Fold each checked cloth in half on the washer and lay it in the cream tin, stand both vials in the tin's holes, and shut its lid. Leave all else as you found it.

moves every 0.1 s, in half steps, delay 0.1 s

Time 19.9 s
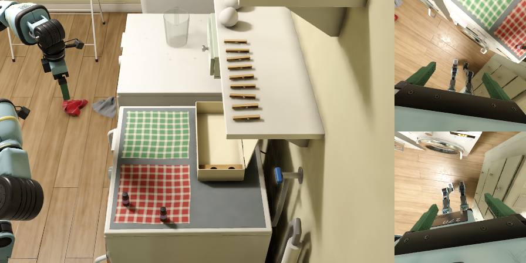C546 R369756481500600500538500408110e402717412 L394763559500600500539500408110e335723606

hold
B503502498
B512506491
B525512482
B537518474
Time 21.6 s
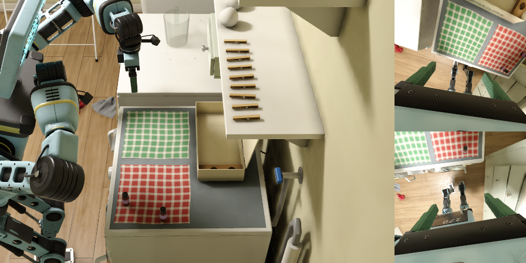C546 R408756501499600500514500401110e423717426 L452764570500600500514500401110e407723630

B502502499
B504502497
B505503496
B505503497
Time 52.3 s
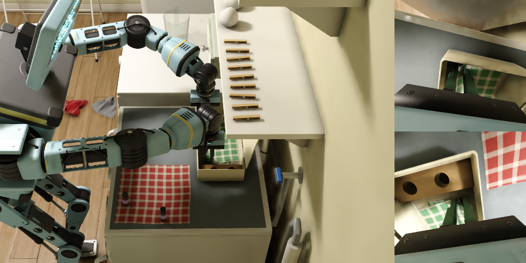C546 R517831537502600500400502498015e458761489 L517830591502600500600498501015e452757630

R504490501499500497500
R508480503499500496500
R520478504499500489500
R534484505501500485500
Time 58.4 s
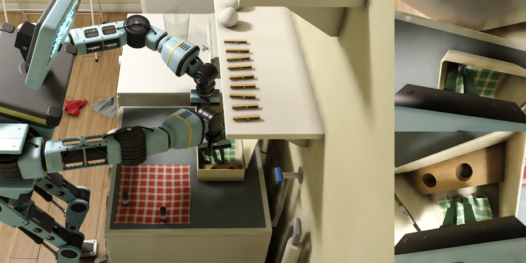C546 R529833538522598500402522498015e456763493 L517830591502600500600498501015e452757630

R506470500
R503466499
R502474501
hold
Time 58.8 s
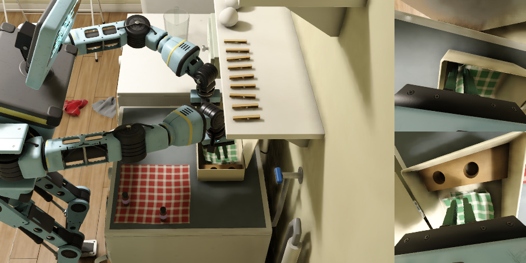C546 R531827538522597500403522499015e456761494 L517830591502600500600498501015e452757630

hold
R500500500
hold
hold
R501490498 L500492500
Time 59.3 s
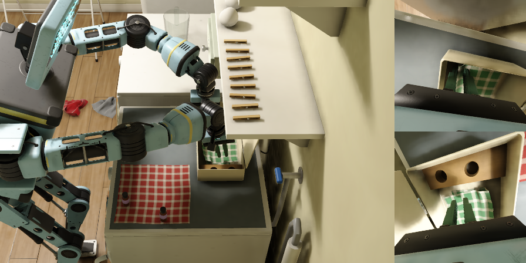C546 R531826539522597501403522499015e456760494 L517830591502600500600498501015e452757630

R501478498 L500480500
R500458500 L500462500
R497442501 L500450500
R492432497 L500436500
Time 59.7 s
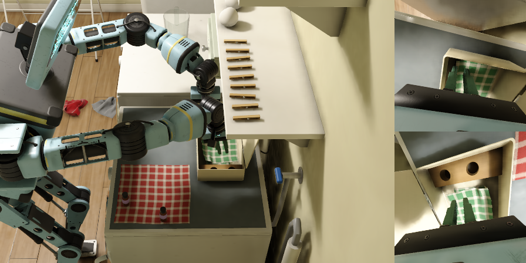C546 R531820539523597501403523499015e457757493 L517824591502600500600498502015e451755630

R484436492499500502504 L500430500
R465452480 L500432500
R444472471501500504505e503450415 L500442500
R427490461500500506500e497454406 L500460500
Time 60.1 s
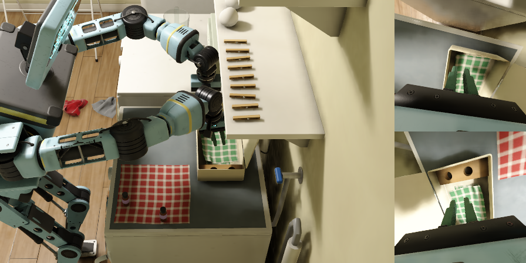C546 R526808536522598500402522498023e457747485 L517810592502600500600498501015e450748631

R416502455499500508505e491460406 L500474500
R409508451499500508500 L500488500
R405510449501500509504
R403510449501500509500
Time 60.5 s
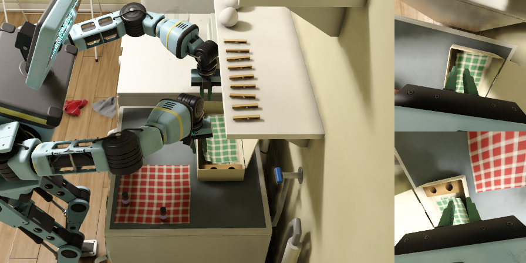C546 R507808526517599500402517498032e456738465 L517805592502600500600498502015e450745631

R401510448499500510504
R403508451499500510500
R403508451499500510505
R403510449499500510500e469488435
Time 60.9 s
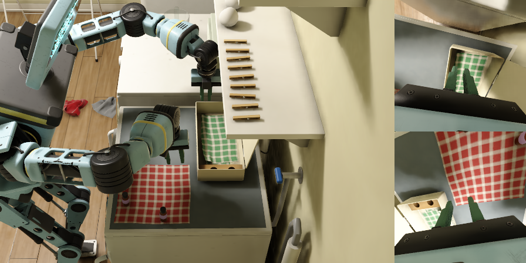C546 R486809515511599500401511498041e451735448 L517805592502600500600498501015e450745631

R403510449499500508504e466492436
R401510448501500509500e464494437 Le501494498
R401510448501500511505
R409508451499500510500
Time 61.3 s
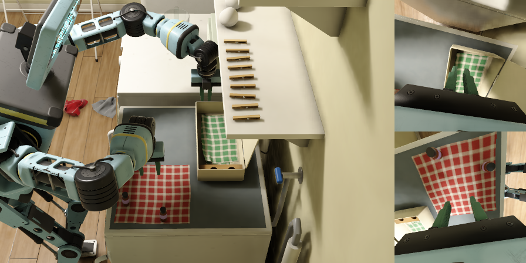C546 R465811504506600501400506498050e444733433 L517805591502600500600498501015e450745631

R418510456499500508500
R439506469500500506500
R458504480
R480502489
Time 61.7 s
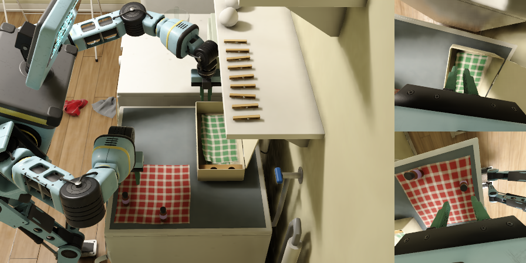C546 R450812495501600501400501498050e436734422 L517805591502600500600498501015e450744631

hold
hold
hold
hold
R496510492499500502496
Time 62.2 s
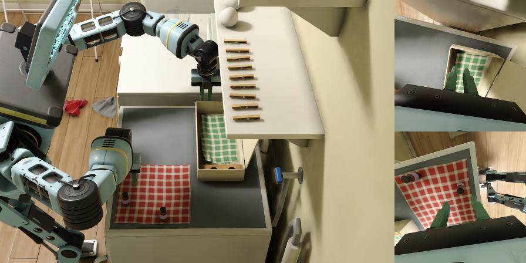C546 R448812495500600500400500498050e435735421 L517805591502600500600498501015e450744631

R495520484499500502490
R492530479500500500500e490514484
R492536479e492516487
R496536486e499516496
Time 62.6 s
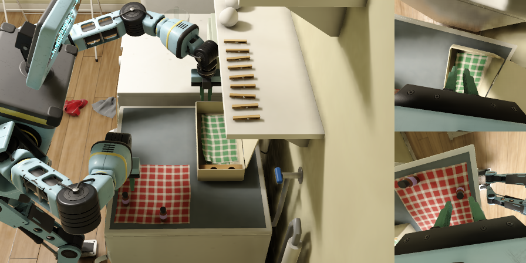C546 R447816492500600500400500498040e434737419 L517805591502600500600498501015e450744631

R499530496500500500485
R500518500
R500508500
R500504500
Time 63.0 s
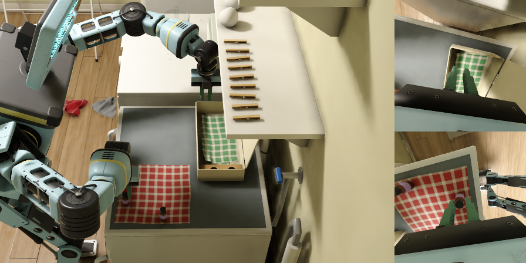C546 R447822490500600500400500498025e434740418 L517805591502600500600498501015e450744631

hold
hold
R500500500500502500487
hold
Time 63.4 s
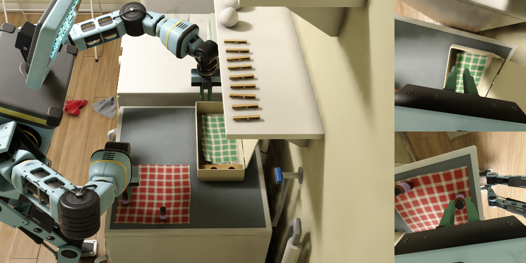C546 R447823490500600500400500498025e434740418 L517805591502600500600498502015e450744631

R500500500500500500500
hold
R500500500500500500492
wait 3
R500490500
R504480499
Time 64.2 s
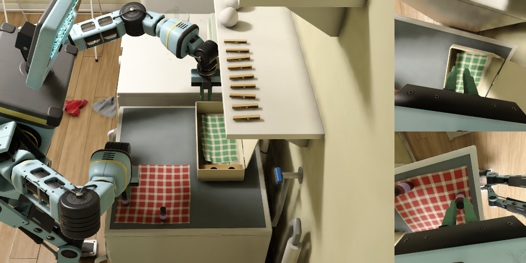C546 R447823490500600500400500499017e434740418 L517805591502600500600498501015e450744631

R521468501
R541462503
R567468508
R588482508e521492526
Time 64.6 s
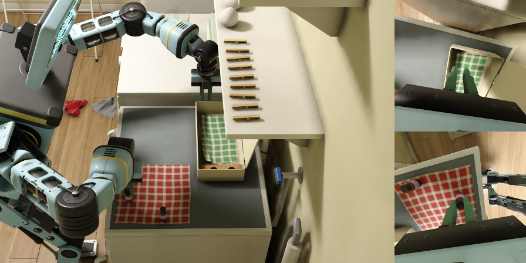C546 R451817490500600500400500499017e434738418 L517805591502600500600498501015e450744631

R602492509e528494535
R607498508e532502538
R609500509e535510541
R606500510e537514546
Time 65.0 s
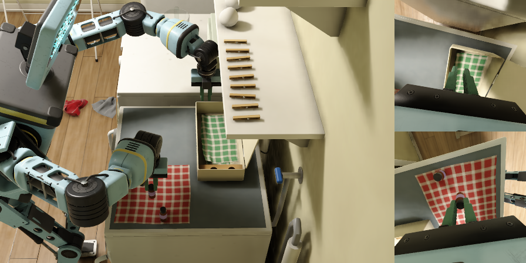C546 R472814492499600500400499499017e439737425 L517805591502600500600498501015e450744631

R606498510e536508550
R605502507
R607502508
R604504509
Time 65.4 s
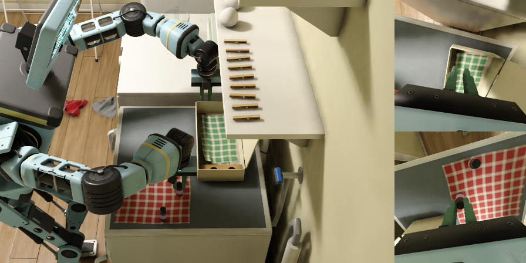C546 R495814494500600500400500499017e447740436 L517805591502600500600498501015e450744631

R592514507
R582524506
R559532505
R537534504
